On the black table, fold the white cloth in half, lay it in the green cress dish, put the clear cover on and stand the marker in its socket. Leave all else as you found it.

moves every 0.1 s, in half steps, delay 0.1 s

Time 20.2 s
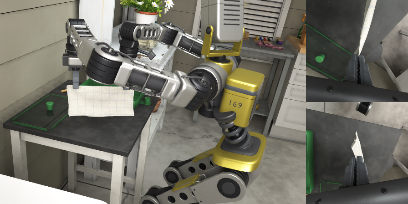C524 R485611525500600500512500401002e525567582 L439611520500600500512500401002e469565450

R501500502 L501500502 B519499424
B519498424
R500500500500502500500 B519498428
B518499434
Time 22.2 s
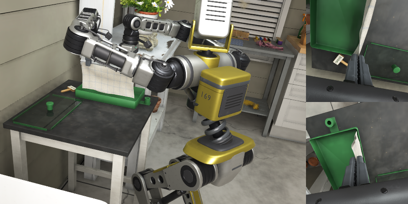C524 R486611565500600500477500403002e544567606 L440611575500600500477500403002e444565503

hold
hold
hold
hold
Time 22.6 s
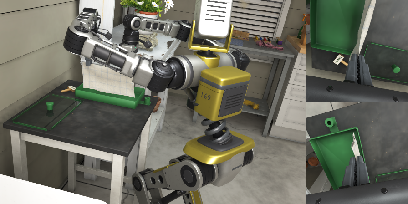C524 R486611565500600500477500403002e544567606 L440611575500600500477500403002e444565503

hold
hold
hold
hold
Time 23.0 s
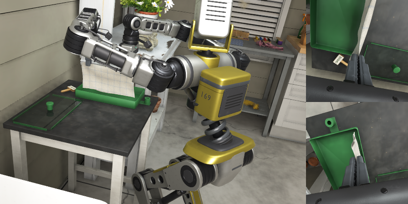C524 R486611565500600500477500403002e544567606 L440611575500600500477500403002e444565503

hold
hold
hold
hold
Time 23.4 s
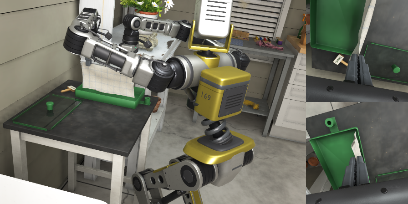C524 R486611565500600500477500403002e544567606 L440611575500600500477500403002e444565503

hold
hold
hold
hold
R500502500 L500502500
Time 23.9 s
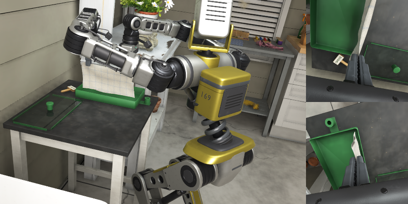C524 R486611565500600500477500403002e544567606 L440611575500600500477500403002e444565503

R499512507 L499512507
R499524513 L497524514
R501542517 L499542518
R501556519 L501556517
